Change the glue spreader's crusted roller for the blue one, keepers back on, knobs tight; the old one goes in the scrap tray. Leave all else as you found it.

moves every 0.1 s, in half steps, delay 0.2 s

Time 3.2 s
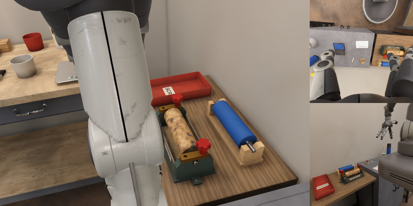C536 R492534288500600500486500599151t500411676i530624657m500586679r470624657e404432318

R516518537500584500500t500508499m500490499
R516518537500584500500t500507500m500489500
R516516537500584500500t500507500m500488500
R516516537500584500500t500507500m500488500
R516518537500584500500t500507500m500488500
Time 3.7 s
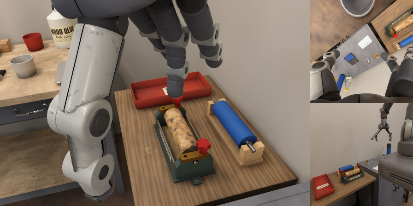C536 R496539298499600500561500579118t500425676i530624657m500567678r470624657e408432320

R516518537498582499500t500508500m500488500
R516518537499582497500t500508499m500488500e513504501
R516518537501584498500t500509500m500488500
R515516534501584498500t500509500m500488500
R518516538500584500500t500510500m500488500
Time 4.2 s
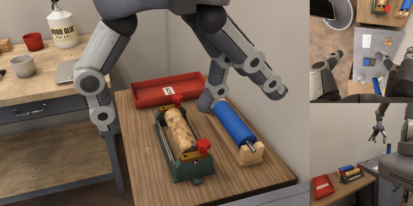C536 R501544308500600500599500511090t500436676i530624657m500549678r470624657e412433321

R518518538500584500500t500510500m500488500
R516518537500584500500t500510500m500488500
R516518537501584498500t500510500m500495500
R516516537499584497500t500511500m500495500
R516516537498584499500t500512500
